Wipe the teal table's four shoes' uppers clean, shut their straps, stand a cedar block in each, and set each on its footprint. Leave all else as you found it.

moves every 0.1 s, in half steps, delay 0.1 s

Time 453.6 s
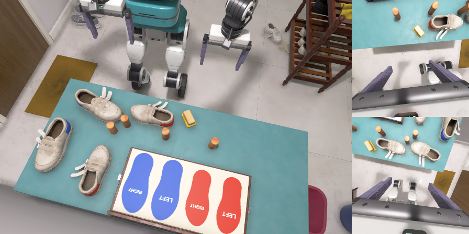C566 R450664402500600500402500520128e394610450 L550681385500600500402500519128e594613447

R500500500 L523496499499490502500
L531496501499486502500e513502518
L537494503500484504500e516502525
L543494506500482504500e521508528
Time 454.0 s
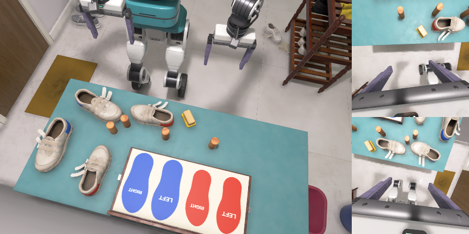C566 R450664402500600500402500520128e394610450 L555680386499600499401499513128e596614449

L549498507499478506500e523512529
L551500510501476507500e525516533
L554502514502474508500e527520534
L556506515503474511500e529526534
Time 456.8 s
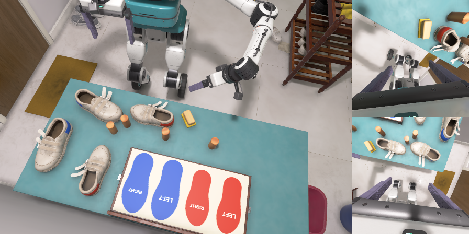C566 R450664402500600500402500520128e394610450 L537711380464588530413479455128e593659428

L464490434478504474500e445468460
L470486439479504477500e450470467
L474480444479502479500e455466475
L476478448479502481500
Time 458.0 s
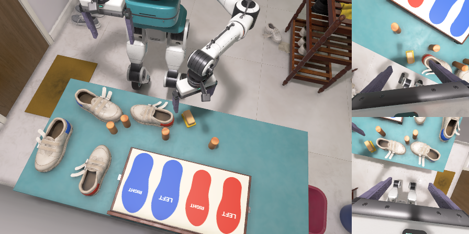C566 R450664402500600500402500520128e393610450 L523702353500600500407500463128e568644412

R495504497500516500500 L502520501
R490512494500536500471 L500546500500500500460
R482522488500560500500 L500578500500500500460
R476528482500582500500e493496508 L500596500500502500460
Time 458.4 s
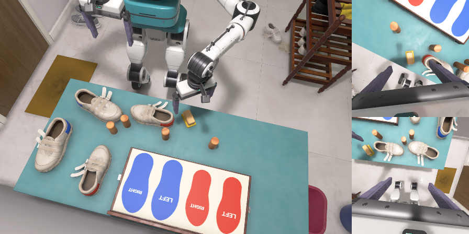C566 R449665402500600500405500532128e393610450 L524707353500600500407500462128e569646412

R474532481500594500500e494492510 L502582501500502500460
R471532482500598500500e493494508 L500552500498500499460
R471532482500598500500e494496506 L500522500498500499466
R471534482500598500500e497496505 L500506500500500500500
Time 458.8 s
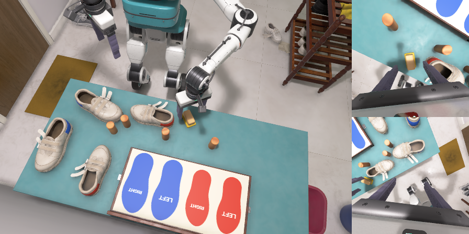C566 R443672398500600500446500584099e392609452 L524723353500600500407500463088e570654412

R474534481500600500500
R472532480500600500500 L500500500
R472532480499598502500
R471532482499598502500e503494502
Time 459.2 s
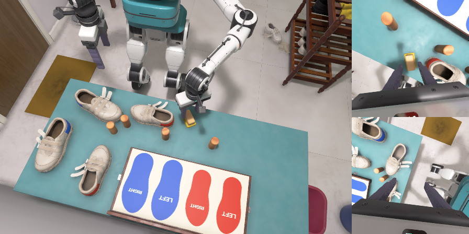C566 R437679394500600501517499598099e391609453 L524724353500600500407500463054e570654412

R473532483498598499500e505492503
R472532480498598499500e497504496
R472534480500598500500e490518490
R472534480500598500500e486526488
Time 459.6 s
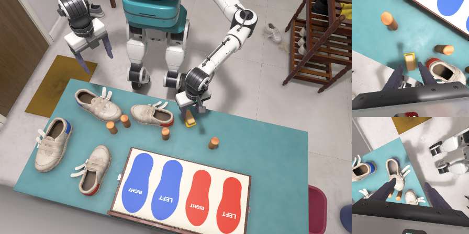C566 R431686390500600500579500561099e391608452 L524724353500600500407500463054e570654412

R471534482499598502500e485528489
R471532482499598502500e488524489
R472532480500598500500e488526489
R472534480500598500500e488526489
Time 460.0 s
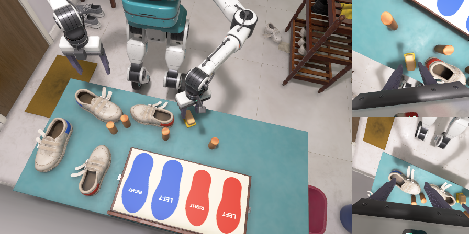C566 R426693386500600500600500501099e389614450 L524724353500600500407500463054e570654412

R472534480500600500500e488528489
R472532480499600502500e487530490
R473532483499598502500e491526491
R473532483500598500500e491526491
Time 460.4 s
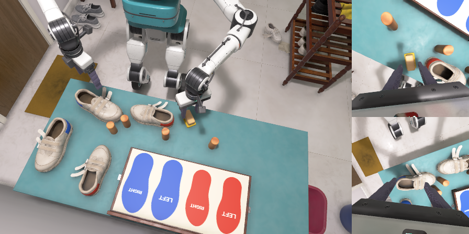C566 R419701381500600500567500426099e386620447 L524724353500600500407500463054e570654412

R472532480500598500500e493526492
R472532480500598500500e498522492
R473532483499594502500e496526491
R477530485499586502500
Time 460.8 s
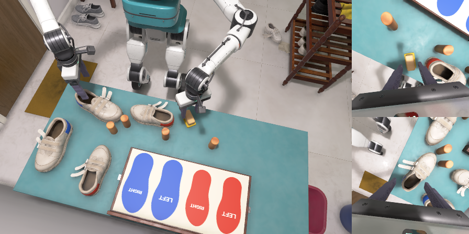C566 R413708377500600500500500400099e385626445 L524724353500600500407500463054e570654412

R482522488500564500500
R489512491500540500500
R494504494500520500500
R498502499
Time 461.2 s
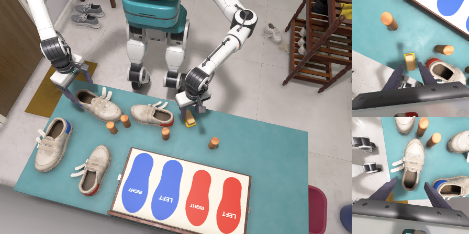C566 R409713374500600500455500411099e385629443 L524724353500600500407500463054e570654412

hold
hold
R502514501 L500516500
R502534501 L500534500
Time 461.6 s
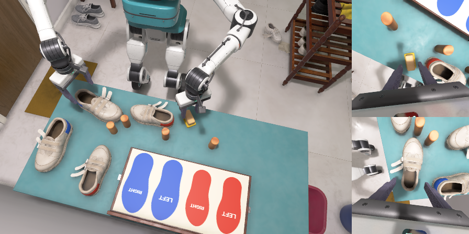C566 R409713374500600500450500413099e385630443 L524724353500600500407500463054e570654412

R501558503 L500552500e501516503
R502570501 L499560502e499518502
R500572500 L501550503
R500566500 L500530500
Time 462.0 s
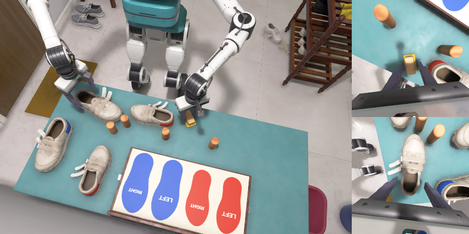C566 R409724374500600501450501413099e385634441 L524734353500600500407500463054e570658412

R500546500 L501512498
R500526500e496522500
R500512500e494514503
Re496506503
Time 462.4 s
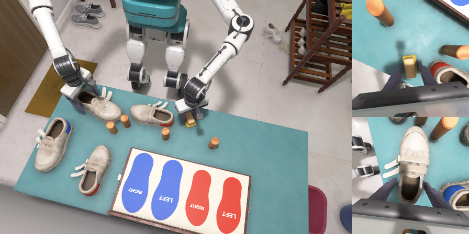C566 R409734374500600501450501413099e385640440 L524738353500600500407500463054e569660412

hold
R500498500500500500460 L500500500500500500460
R501500498500500500460 L500500500500500500460
R500500500500500500460 L500500500500500500460
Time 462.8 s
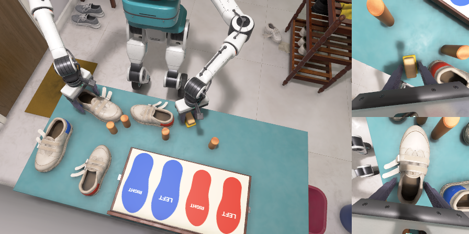C566 R409735374500600500450500413099e385641440 L524738353500600500407500463054e569660412

L500500500500500500460
R500500500500500500460
R500500500500500500460
R500500500500500500490
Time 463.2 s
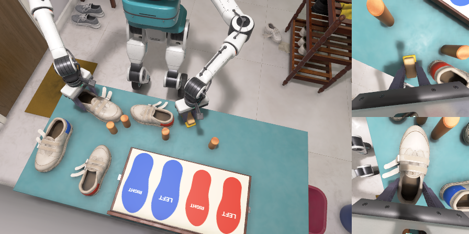C566 R409735374500600500450500413076e385641440 L524738353500600500407500463033e569660412

R500500500500500500490
R500500500500500500490
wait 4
R500482500 L500480500
R500458500 L500456500
R501422498 L500422500e506462501
R503398499 L499398502e502450501
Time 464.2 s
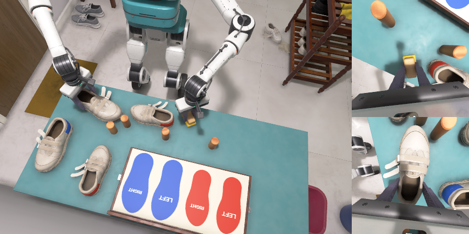C566 R409731374500600501450500413076e385639441 L524734353500600500407500463033e570658412

R500384500 L498384503500502500500e503446504
R504388505 L495384509502508501500e498450503
R525398516498494499500 L488386516501520503500e498454503
R551416531498486499500 L480390528500534504500e498456503
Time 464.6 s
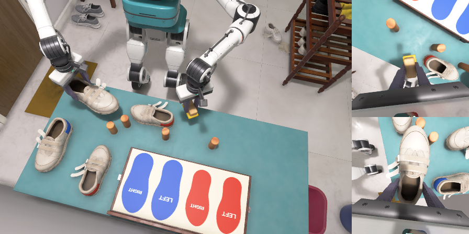C566 R409708375500600500450500413076e384628444 L523710354500600500406500465033e571647413

R578456548500478500500 L469406542501554507500e506462510
R598496562503474499500 L459426553499570511500
R607518567501472498500 L453452559498576512500
R607522567499470497500 L454474561496578511500
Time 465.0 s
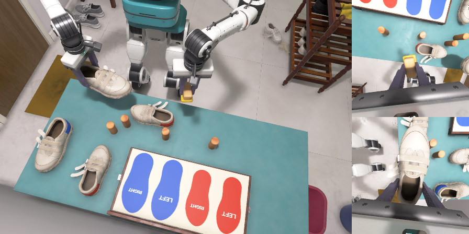C566 R425698385499600500464500407076e386619448 L517689362494600500400494503033e572639415

R602524564501472498500 L453488563494580510500
R594522557501474498500 L453496563493580512500
R571516545501480498500 L451498562490580513500e513508505
R543510529501488498500 L452498560488580514500e511508504
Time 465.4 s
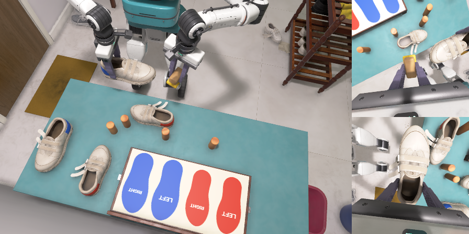C566 R447703398499600500484500401076e392617446 L507686376486599501420488559033e575641416

R520502513 L452496560488578514500e508510502
R507500504 L454496561486578513500e504512500
L455496560484576512500e503514499
L457496556484570512500e501512498
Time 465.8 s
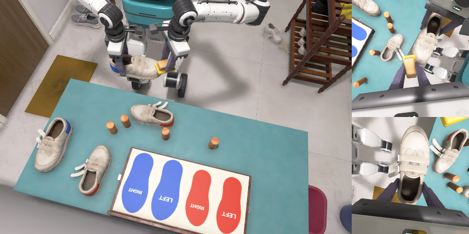C566 R453705402499600500489500401076e395616445 L496685389477597502469491595033e577643417

L467498543490552510500e497506498
L480498528493532508500
L491498511496516503500
hold
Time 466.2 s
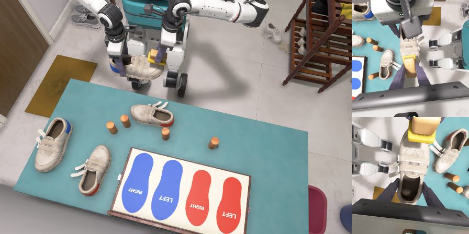C566 R453705402500600500489500401076e395617445 L489684399471596503509500600033e577645416

L500500500
hold
B501500499
B506500491
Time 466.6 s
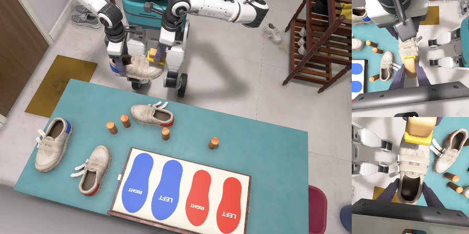C566 R453705402500600500489500401076e395617445 L489684399471596503511500599033e577645416

B517500477
L497502498 B530499461
R496502495 B541498448
B547497438
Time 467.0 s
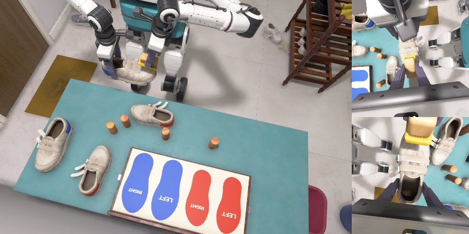C566 R442705396499600500481500402076e390617444 L478684390471596505519500598033e569645404

L498500499 B551497432
R499498502 B552497431
B549497434
B543497442
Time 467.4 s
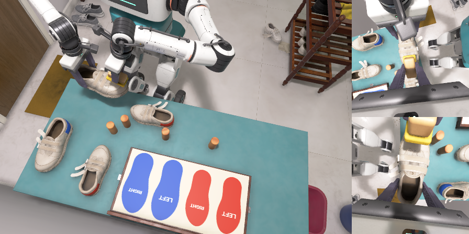C566 R413705386500600500461500408076e372617443 L447685372474596511539500592033e540645368

L501498503499500502500 B534498454
B524499469
R504496500 B511500485
L504498500
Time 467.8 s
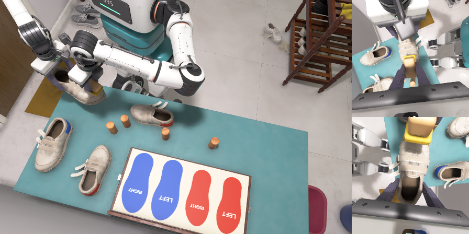C566 R395705382500600500450500413076e360617445 L427685365475596515550500587033e515645346

R506496501
hold
hold
hold
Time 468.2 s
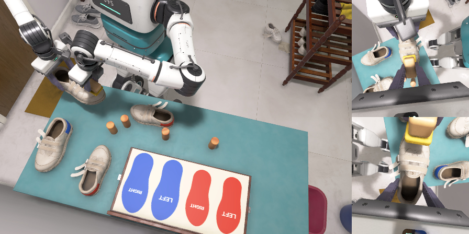C566 R396705382500600500450500413076e360617445 L427684365474596514550500587033e515645345

hold
R500512500 L502528505494500503500
R498532499 L501556510487500507500
R500554500498498499500 L501568510486500508500
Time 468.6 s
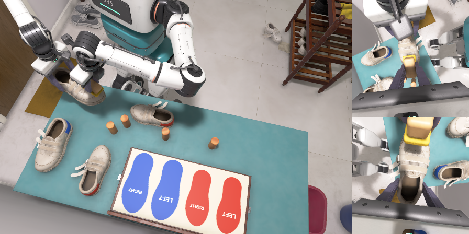C566 R395707382500600500450500413076e360617445 L427689366473596511550504587033e516646345

R498568499 L501566510486500508500
R498574499 L502568513486498508500
R500576500 L503566511486498508500
R502572501 L501566510486500508500
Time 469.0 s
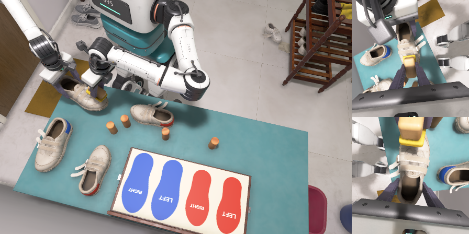C566 R395722382500600500451500413076e359623441 L428704368467594501549516586033e520652345

R501566503e497518494 L501566510486500508500e512524502
R500546500e501524487 L502566513486500508500
R501526498e500518491 L499560513486500508500
R500512500 L483544518
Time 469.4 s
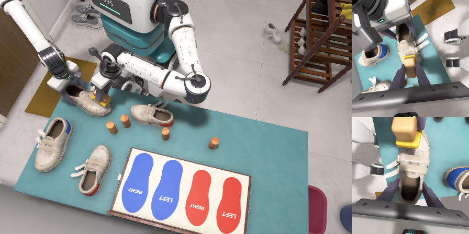C566 R395734382500600500451500413076e359630437 L428716370462592492547527584033e523658346

L467526523
L458512522
L467510518
L511516492
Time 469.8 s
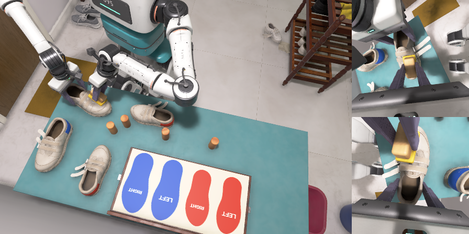C566 R395735382500600500451500413076e359631437 L421723375461591488547531583033e514663345

L557530468
R504500497498498499500 L585542451
L576540455
R504502497 L516518488
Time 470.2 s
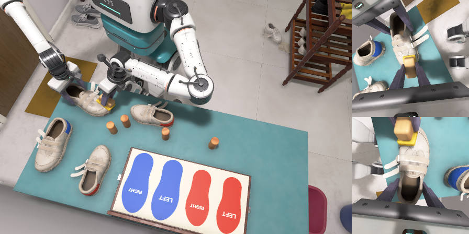C566 R395735382499600501450500413076e359631437 L433727369459590488547532583033e527664347

L452494524e429496479
L417480543
L422482541
L481504510
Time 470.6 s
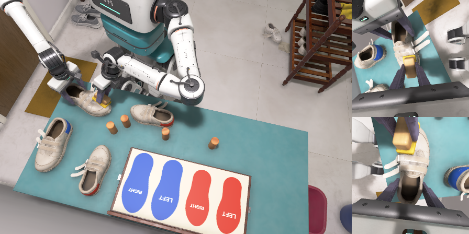C566 R395735382500600501450500413076e359631437 L424724374461591488547531583033e519663346

L546526471
L583540450
L577538453
L518518489
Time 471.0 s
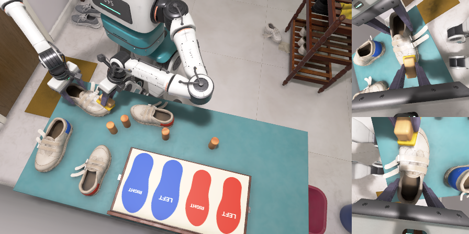C566 R395735382499600501450500413076e359631437 L433727369459590489547532583033e527664347

L454494525
L416480544e379494471
L419482542
L481502510
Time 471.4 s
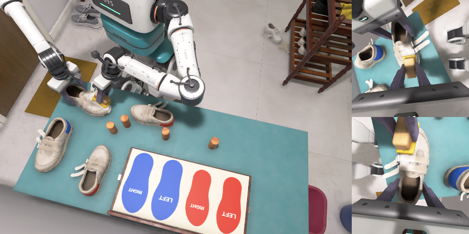C566 R395735382500600500450500413076e359631437 L424724374461591488547531583033e519663346

L549526470
L585540451
L576538451505500498500
L523520467521500487500
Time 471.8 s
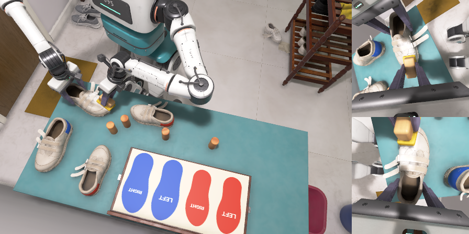C566 R395735382499600501450500413076e359631437 L433727369459591489547531583033e527664347

L468500484534498476500
L456496496527498481500
L478504502
hold
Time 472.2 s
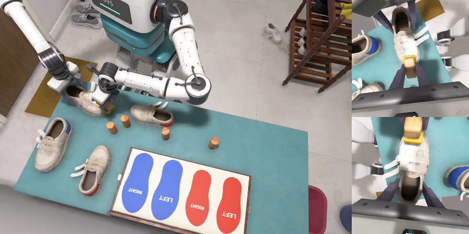C566 R395735382500600500450500413076e359631437 L430726366470595506549510587033e524662346

hold
hold
L468504500520500488500
L436496501540500477500
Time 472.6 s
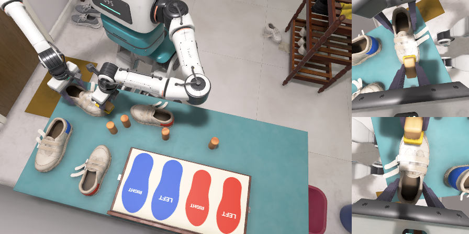C566 R395735382499600501450500413076e359631437 L429726366471595507549509587033e523662346

L420492503549500475500
L429494504547500478500
L488510489531500485500e450508504
L550528468
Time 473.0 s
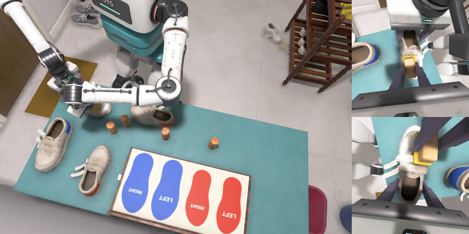C566 R395735382500600500450500413076e359631437 L416723365486592536547474584033e500663345

L585540454
L583536459
L524514490
L458490527
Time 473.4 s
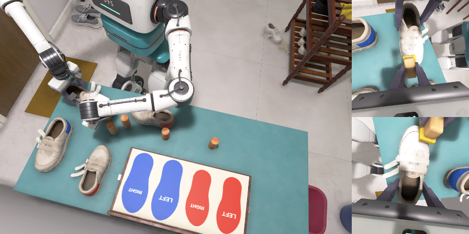C566 R395735382500600500452500413076e359631437 L429729357488591540546469583033e510665345

L420476549e424488501
L420476549e425482504
L475496516e481494501
L527512488
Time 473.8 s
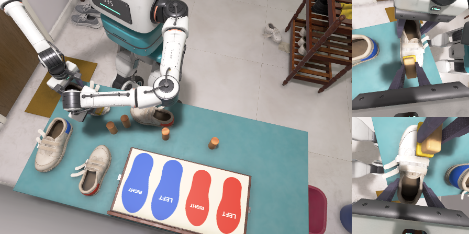C566 R393735384498600501450500413076e359631437 L418725363492592538545469584033e498663345

L570528466
L581532458
L524512490
L458490527
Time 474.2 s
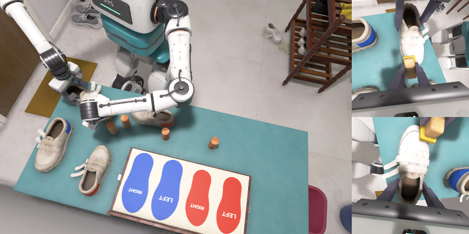C566 R395735382499600501452500412076e360631436 L428729357488591540546469583033e510665345

L420476549e424486501
L421474547
L480496516
L529512489
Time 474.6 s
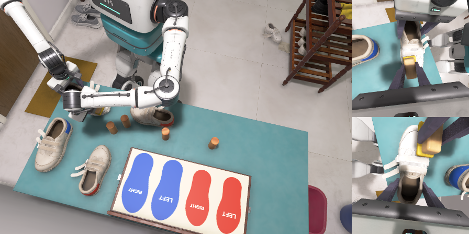C566 R393735383499600501450500413076e359631437 L417725363492592538545470584033e498663345

L570528466
R505500496499500497523 L584534456
L557512472
L525488491
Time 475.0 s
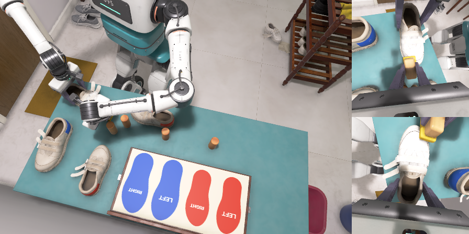C566 R395735382499600501452500412076e360631436 L429729357488591540546469583033e510666345

L505464498e504478497
L500454500e497472496
L500468500
R500500500 L500488500
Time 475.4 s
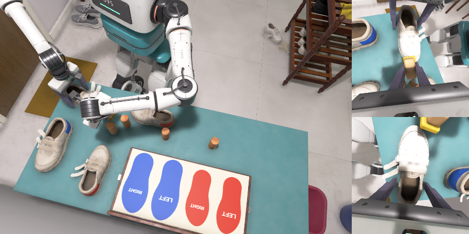C566 R395735382500600500451500413099e359631437 L432722356489591540546469583033e513662345

hold
hold
R500484500
R500464500 L500496500
R500436500 L500482500
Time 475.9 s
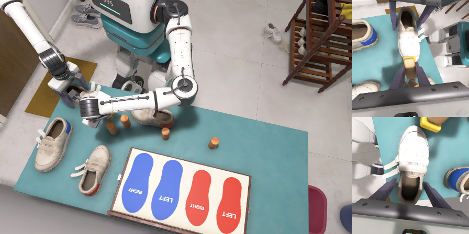C566 R395734382500600500451500413099e359630437 L432722356489591540546469583033e513662345

R500412504500498500492 L496466503
R495404518500486500500 L481452517494502499500
R487412539500468500500 L462448536489502496500
R477440570500442500500 L437466554482502495500
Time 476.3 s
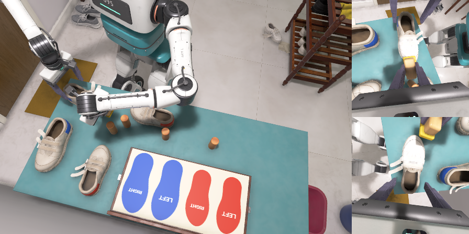C566 R395717384500600500455500411091e358622443 L430715357489592539547470583033e511659344

R469472597500420500500 L421486568480502495500
R462498609502410501500 L414496576478502494500e398468514
R463510610502406501500 L414496576477502496500
R465514611502406501500 L415502574477502496500
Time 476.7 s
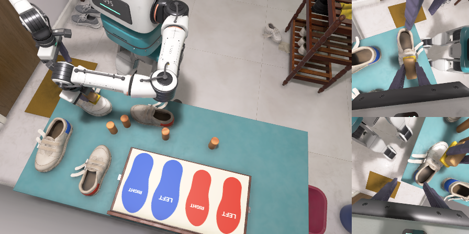C566 R388709402500600499507499400091e347620461 L414710371494597525547481586033e493653346

R463514610502408501500 L415510574478504494500
R464514606503412499500e466536609 L417514570478504494500
R470514595503418499500e478534605 L424512565479502497500
R479510571502440501500 L445506549485500498500
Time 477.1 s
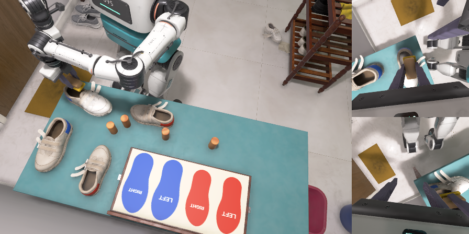C566 R381712426500600499569499428091e337627485 L396712387499600508549493587033e467648356

R487506543502462501500 L467504530491500500500
R494502519502482501500 L484502512
hold
hold
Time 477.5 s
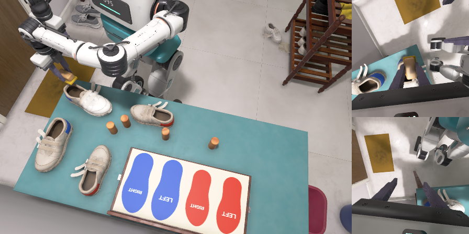C566 R377713437500600499589500454091e335632498 L388713394500600500549500587033e456647364

hold
L514518492
L527536485500498500500e523510479
L536538481
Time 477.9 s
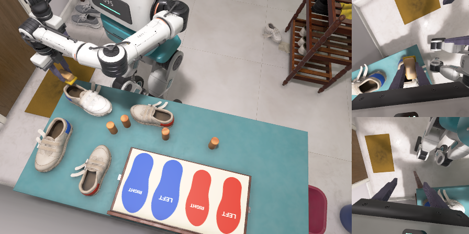C566 R377713437500600500589500454091e335632497 L388713394500600500549500587033e457647363

L526528487
L471516516
L428510538
L482508511
